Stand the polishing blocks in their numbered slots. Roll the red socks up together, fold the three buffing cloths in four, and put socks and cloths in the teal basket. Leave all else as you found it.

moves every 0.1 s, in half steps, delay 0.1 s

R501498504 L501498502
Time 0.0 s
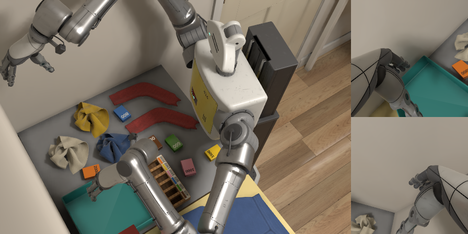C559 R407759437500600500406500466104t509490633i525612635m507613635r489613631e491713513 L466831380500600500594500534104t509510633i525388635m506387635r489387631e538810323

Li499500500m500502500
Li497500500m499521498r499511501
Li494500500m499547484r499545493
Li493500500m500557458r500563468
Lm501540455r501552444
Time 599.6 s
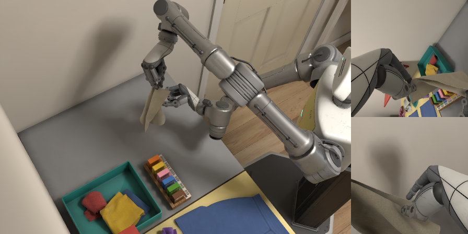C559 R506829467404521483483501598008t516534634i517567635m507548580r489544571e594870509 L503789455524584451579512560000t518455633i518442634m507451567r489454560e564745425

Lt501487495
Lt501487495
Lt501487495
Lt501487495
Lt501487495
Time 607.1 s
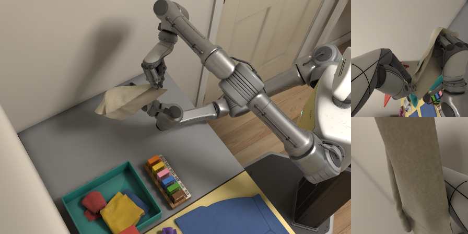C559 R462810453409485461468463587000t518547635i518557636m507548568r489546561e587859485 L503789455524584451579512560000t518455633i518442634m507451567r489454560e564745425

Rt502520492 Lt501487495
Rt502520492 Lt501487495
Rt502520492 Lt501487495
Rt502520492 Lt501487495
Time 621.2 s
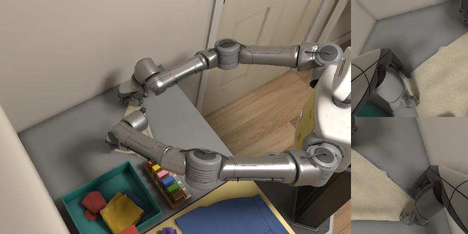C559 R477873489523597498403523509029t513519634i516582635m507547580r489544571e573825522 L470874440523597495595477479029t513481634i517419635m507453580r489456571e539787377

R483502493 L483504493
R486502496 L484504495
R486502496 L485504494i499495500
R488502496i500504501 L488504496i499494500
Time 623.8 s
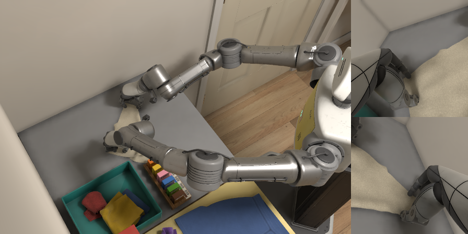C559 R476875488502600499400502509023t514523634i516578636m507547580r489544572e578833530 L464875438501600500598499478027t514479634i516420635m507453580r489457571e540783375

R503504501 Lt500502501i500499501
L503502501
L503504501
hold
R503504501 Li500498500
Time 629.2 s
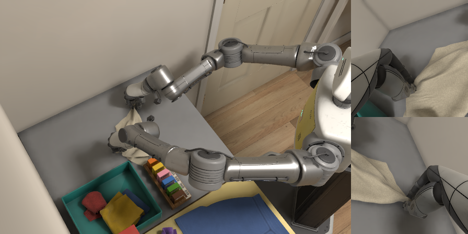C559 R480875487502600500400502509000t518544633i518560634m507548568r489547560e580835533 L468875437501600499598499479000t518456633i519442634m507452568r489454560e541780374

R503484501t501514494 L504484501t501485494i502516493
R504484501t501514494 L504484501t501485494
R502484499t501514494 L503484501t501485494
R502486499t501514495 L503486501t501485494
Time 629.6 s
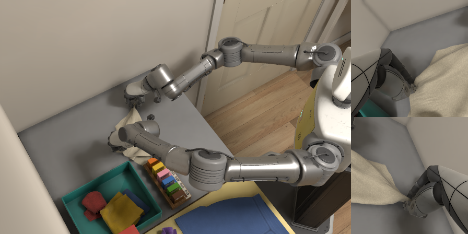C559 R480873487502600500400502509000t518544633i518560634m507548568r489547560e579834533 L468873437501600499598499479000t518456633i518442634m507452568r489454560e542779373

R502488499t501514495 L503488501t501485494
R504486501t501514495i502486495 L505484503t501485494
R504474501t501514494 L508474506t501485494
R508464499t501515494 L511464507t501485494
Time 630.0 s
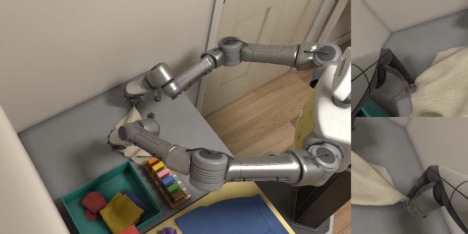C559 R480871487502600499400502509000t518544633i518560634m507548568r489547560e579833533 L469870437501600499598499479000t518456633i518442634m507452568r489454560e542777373

R511458502500498500500t501515494i502485494 L517458507t501485494
R516456505t501516494 L523456505500498500500t501485494
R522454508500498500500t501516494 L525452506t501485494
R524450509500498500500t501516494i503485494 L530450509500498500500t501485494
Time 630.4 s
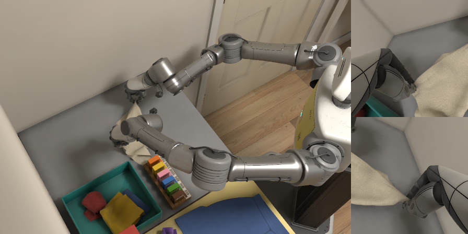C559 R481863488502600500400502508000t517544633i518560634m507548568r489547560e579830535 L471863438500600499598500480000t518456633i518442634m507452568r489454560e544772371

R527448512500498500500t501516494 L535448509500498500500t501485494
R529446511500496500500t501516494 L539448510500496500500t501485494
R532448513500496500500t501516494e505476526 L541448509t501485494
R534446512500496500500t501516494e505474526 L544448511499496498500t501485494e518462502
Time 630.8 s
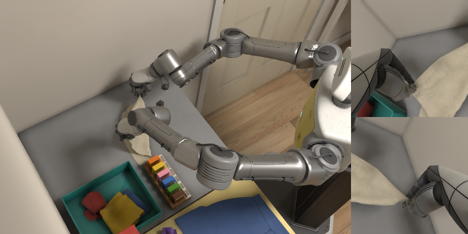C559 R486853489502600500400502507000t518544633i518560634m507548568r489547560e580827540 L478853440500600500598500481000t518456633i518442634m507452568r489454560e547765369

R536448513500496500500t501516494 L546448512t501485494
R536448513500496500500t501516494 L546448512500496500500t501485494
R536452513499496498500t501516494 L548450511500496500500t501485494
R536452513500496500500t501516494 L548454511500496500500t501485494
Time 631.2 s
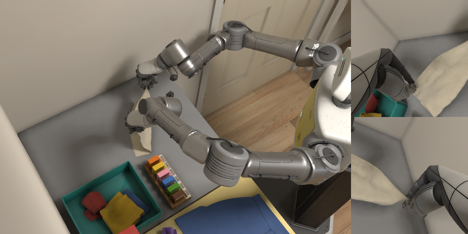C559 R493843492501600500400501504000t518544633i518560634m507548568r489547560e582822546 L486842442500600500599500484000t518456633i518442634m507452568r489454560e552756368

R538456513500496500500t501516494 L551458513499496498500t501485494
R536458513500496500500t501516494i502484494 L549460513499496498500t501485494
R536462513499496498500t501516493 L549462513500496500500t501485494
R536466513500496500500t501516493i502483493 L546466512500496500500t501485494
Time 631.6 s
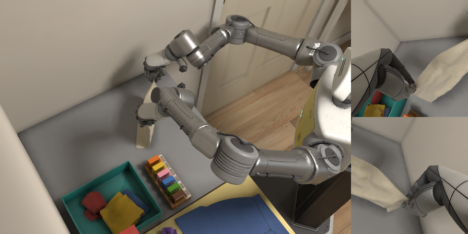C559 R500834494500600500400500501000t518544633i518561634m507548568r489547560e584819551 L496834444500600500599500487000t518456633i518442634m507452568r489454560e556749367

R534470512500496500500t502517493 L544470511t501485494
R531474511500496500500t501517493 L541474509497496499500t501485494
R528478509t501517493 L539478510t501485494
R528482508500496500500t501517493 L537482509500498500500t501485494e510482511
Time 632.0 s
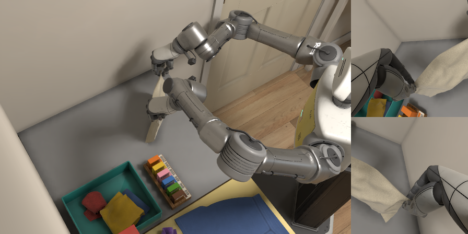C559 R507827497500600500400500498000t518544633i517560634m507548568r489547560e587817556 L505828446500600500599500490000t518456633i518442634m507452568r489454560e559744367

R526484508t501517493 L534486507500498500500t501485494
R522488508t501517493 L527488506t501485494
R519492506501498497500t501517493 L523492507499498498500t501485494
R514494504t501517493 L518494504t501485494
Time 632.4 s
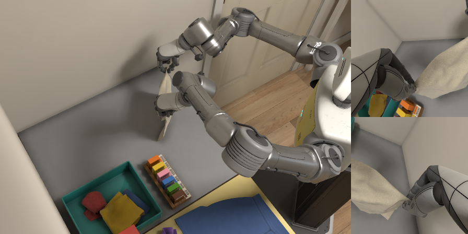C559 R512825498500600500400500496000t518544633i517560634m507548568r489547560e589816559 L511825448500600500600500491000t518456633i518442634m507452568r489454560e562740368

R509496503500498500500t501517493 L513496502500498500500t501485494
Rt501517493 L509496501t501485494
R504498501t501517493 Lt501485494
Rt501517493 Lt501485494
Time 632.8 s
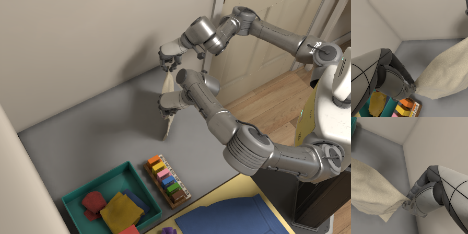C559 R514824499500600500400500495000t518544633i517560634m507548568r489547560e590816560 L514824449500600500600500492000t518456633i518442634m507452568r489454560e563739369

Rt501517493 Lt501485494
Rt501517493 Lt501485494
Rt501517493 Lt501485494
Rt501517493 Lt501485494
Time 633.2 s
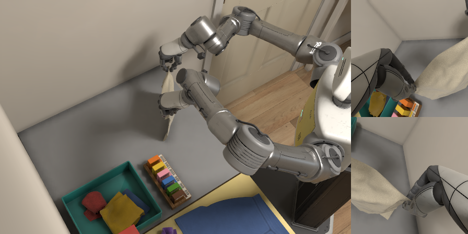C559 R514824499500600500400500495000t518544633i517560634m507548568r489547560e590816560 L514824449500600500600500492000t518456633i518442634m507452568r489454560e563739369

Rt501517493 Lt501485494
Rt501517493 Lt501485494
R504496494t501517493 L503496495t501485494
R508490487t501517493 L506492487t501485494
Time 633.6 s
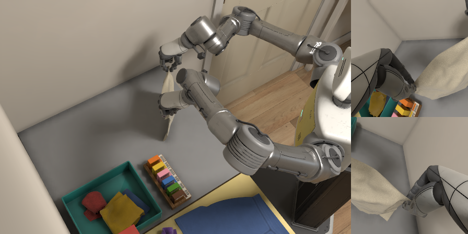C559 R514824499500600500400500495000t518544633i517560634m507548568r489547560e590816560 L514824449500600500600500492000t518456633i518442634m507452568r489454560e563739369

R501494483499500498500t501517493 L499496484501500497500t501485494
R486508484499500492500t501517493 L484508484499500492500t501485494
R471522489501500489500t501517493 L469522489499500490500t501485494
R465530495501500491500t501517493 L465530495499500490500t501485494
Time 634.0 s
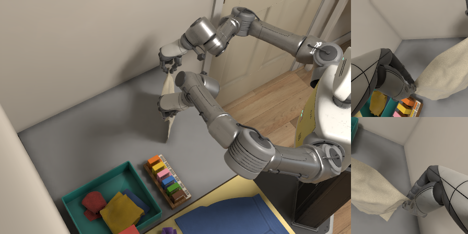C559 R513824497503600500400503495000t518544633i517560634m507548568r489547560e588816558 L513824446502600500600498492000t518456633i518442634m507452568r489454560e562741367

R468532498500500494500t501517493 L468532498500500494500t501485494
R470530499501500496500t501517493 L471530501501500496500t501485494
R472530499501500496500t501517493 L471530501501500496500t501485494
R471530501501500496500t501517493 L468530500500500494500t501485494
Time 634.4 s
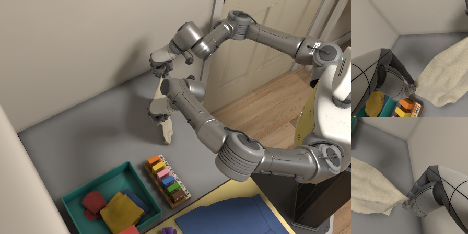C559 R507830496509600500400508495000t518544633i517560634m507548568r489547560e585816553 L507830446508600499599492492000t518456633i518442634m507452568r489454560e558746368

R468532500501500496500t501517493 L468532498t501485494
R468532500501500496500t501517493 L468530500501500496500t501485494
R470530499t501517493 L470530499t501485494e479526520
R470528499t501517493 L468528500t501485494
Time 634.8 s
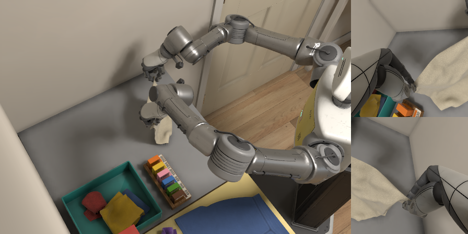C559 R499837496513599501401513495000t518544633i517560634m507548568r489547560e582818549 L499838446513599499599487492000t518456633i518442634m507452568r489454560e553752370

R468528500t501517493 L468528500t501485494
R468528500t501517493 L468528500501500504500t501485494
R468528500499500504500t501517493 L468530500t501485494
R468528500t501517493 L468528500499500504500t501485494
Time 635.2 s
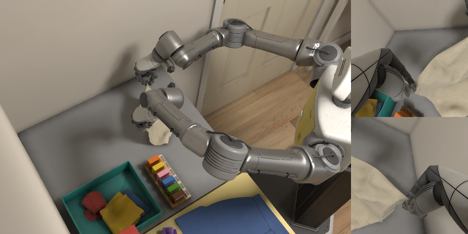C559 R492844496514599501401514495000t518544633i517560634m507548568r489547560e580819545 L492844446513599499599487492000t518456633i518442634m507452568r489454560e550757372

R468528500500500506500t501517493 L468528500499500504500t501485494
R469528502t501517493 L468526500t501485494
R477530499501500508500t501517493 L477528501501500508500t501485494
R487530500498500513500t501517493e508526504 L488528502501500515500t501485494
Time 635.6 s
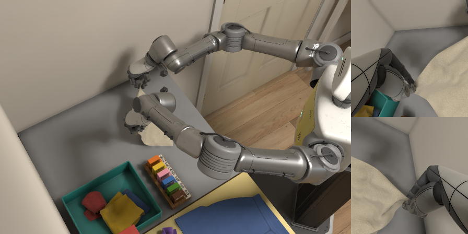C559 R485850496511599501401511495000t518544633i517560634m507548568r489547560e579821541 L485850446511599499599489492000t518456633i518442634m507452568r489454560e547762375

R507526502499502522500t501517493e522538527 L506528500501500523500t501485494
R525520504498502530500t501517493 L525522500502498531500t501485494
R539520502498500537500t501517493 L540518499501500535500t501485494
R545518502498500537500t501517493 L544516500501500535500t501485494
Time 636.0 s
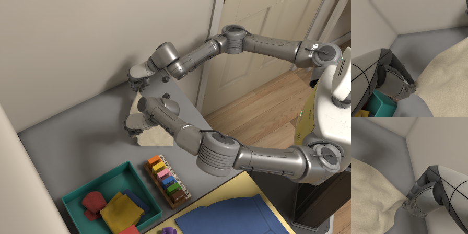C559 R484856496497600500400497496000t518544633i517560634m507548568r489547560e583829546 L484856445496600500600504493000t518456633i518442634m507452568r489454560e547760378

R544520500497500535500t501517493 L544520500501500534500t501485494e501492534
R544526498498500532500t501517493 L544524500503500533500t501485494
R542530501499500530500t501517493 L542526501502500531500t501485494
R542532501499500528500t501517493 L540530501501498529500t501485494
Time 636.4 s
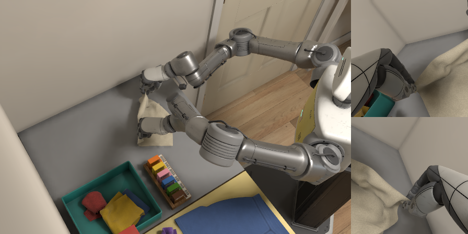C559 R492860496472596499404472496000t518544633i517560634m507548568r489547560e595843554 L492860445473596502596527492000t518456633i518442634m507452568r489454560e548758383

R536528501498500524500t501517493 L534528501502498525500t501485494
R527524499498500518500t501517493 L528522501502500518500t501485494
R516512499499500511500t501517493 L516514499499500511500t501485494
Rt501516493 L508506497t501485494
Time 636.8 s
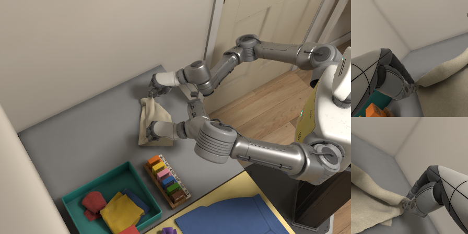C559 R498865496457590498410457496000t518544633i517560634m507548568r489547560e605855557 L498865446457590504590543493000t518456633i518442634m507452568r489454560e545764388

R504500499t501516493 Lt501485494
Rt501516493 Lt501485494
Rt501517494 Lt501485494
Rt501517494 L502498499501500502500t501485494
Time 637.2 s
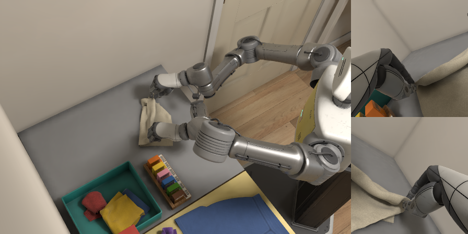C559 R499866496455589498411455496000t518544633i517560634m507548568r489547560e606857557 L499866446455589503589545493000t518456633i518442634m507452568r489454560e545765389

Rt501517494 Lt501485494
Rt501516493 Lt501485494
Rt501516493 Lt501485494
R500490500499500498500t501516493 L500492500499500496500t501485494
R496478499501500491500t501517493 L498480501499500490500t501485494
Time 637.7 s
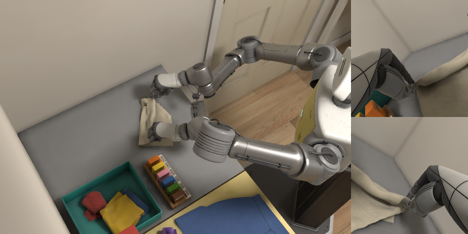C559 R499866496455589498411455496000t518544633i517560634m507548568r489547560e606857557 L499866446454589504589546493000t518456633i518442634m507452568r489454560e545765389

R491464499501500485500t501517493e465450503 L491464499499500484500t501485494
R487452500501500478500t501517493e454430503 L487450498499500477500t501485494
R487444500502498474500t501517493 L489444498497500473500t501485494
R489440499501498472500t501517493 L491440499499500471500t501485494
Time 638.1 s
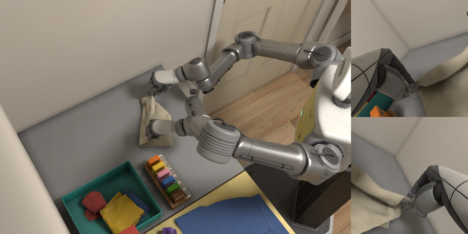C559 R497861496464593498407464496000t518544633i517560634m507548568r489547560e600848558 L497861446464593502593536493000t518456633i518442634m507452568r489454560e548758385

R498438501502500474500t501517493 L496440499500500475500t501485494
R506438500502500480500t501517493 L503440501500500481500t501485494e525464481
R513442500501500485500t501517493 L513442500499500485500t501485494e524468483
R519444500501500489500t501517493 L519442500500500487500t501485494e521472482
